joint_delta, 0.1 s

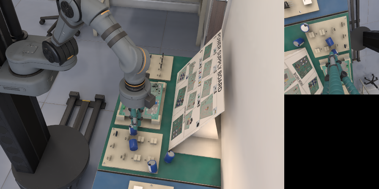R joints 2 29 25 100 -18 64 12, 531 -194 893, 0 -1 -100, -87 -50 0, 6. Torso joints 670. Base. Camera 655 -861 1775, -10 67 -73, 99 15 0

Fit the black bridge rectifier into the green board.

R460490494510506498548494
